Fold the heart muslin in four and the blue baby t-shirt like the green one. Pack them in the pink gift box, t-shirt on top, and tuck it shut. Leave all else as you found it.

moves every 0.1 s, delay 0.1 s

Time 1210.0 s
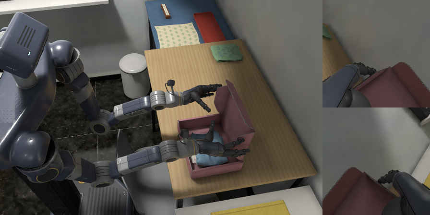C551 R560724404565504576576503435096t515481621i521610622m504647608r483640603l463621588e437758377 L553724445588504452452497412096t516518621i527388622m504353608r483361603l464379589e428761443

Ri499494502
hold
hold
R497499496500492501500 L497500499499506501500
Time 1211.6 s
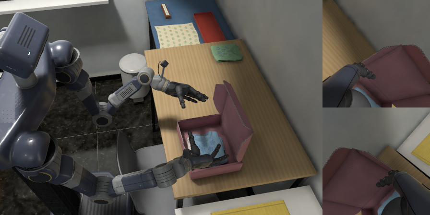C551 R538730397522517596589537473096t515482621i519602625m504647608r483640603l463621588e440759361 L530729444554516418426464444096t516518621i519397625m504353609r483361603l464379589e426764457

R484516497499499509500 L483516498498501509500
R486517497499499508500 L485516498499500508500
R488516498499500507500 L487516498500500507500
R490516498498501506500 L490516499500500506500
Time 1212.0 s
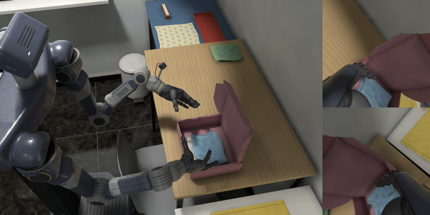C551 R532737395518521596584548474096t515482621i519602625m504647608r483640603l463621588e437761360 L523736443551521416431452446096t516518621i519397625m504353609r483361603l464379589e422765457

R492516499498501504500 L492516499500499505500
R493516500497503503500 L493516498502496504500
R494515502495505502500 L494515496504494503500
R495514504494508500500 L495514495505492502500
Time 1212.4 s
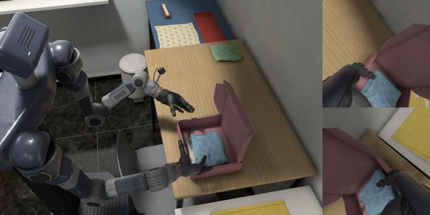C551 R529745395520526594579552469096t515482621i519602625m504647608r483640603l463621588e433763360 L521744442552526419437448443096t516518621i519397625m504353608r483361603l464379589e417766457

R496514506493511499500 L497514494507490502500
R496513506492512498500 L499513493509488501500
R497512507491512497500 L500512493509487500500
R498511507492512496500 L500511493509488499500
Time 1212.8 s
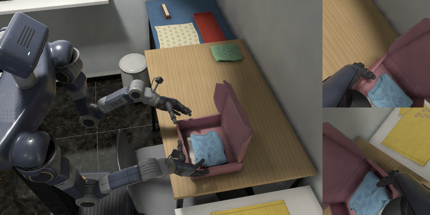C551 R528751397535536586574546451096t515482621i519602625m504647608r483640603l463621588e425765360 L520750440563536432448454428096t516518621i519397625m504353608r483361603l464379589e411767457

R499509506493511496500 L500509494508490499500
R499505503496507498500 L500504497505493499500
hold
hold
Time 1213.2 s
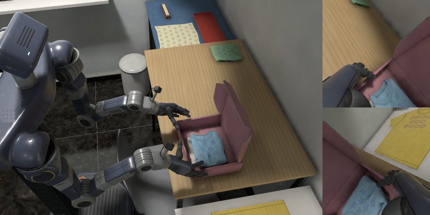C551 R528755398548541578569538438096t515482621i519602625m504647608r483640603l463621588e420766361 L521753439572541444458462418096t516518621i519397625m504353609r483361603l464379589e409767457

hold
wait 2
L499500501
hold
hold
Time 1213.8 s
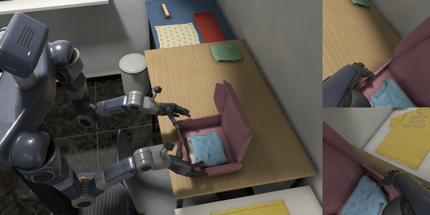C551 R528755398548541578569538438096t515482621i519602625m504647608r483640603l463621588e420766361 L521754439572541444458462418096t516518621i519397625m504353609r483361603l464379589e409767457

hold
R503497496500499499500t500514504i502491500m500451517r504459519l508481516 L502497505500501499500t499487504i502511501m500549517r504541519l507519515
R508495491500498497500t500518504i502488500m500447517r504455519l509474519 L504495510501502497500t499483504i502514501m500552517r504544519l508525518
R513493487500497496500t500515503i501489500l507478515 L507493515501503496500i502512500l507521514
R515491486500496496500t500511501i500489500r501496503 L508492517501504496500t500489500i501510499r501504503
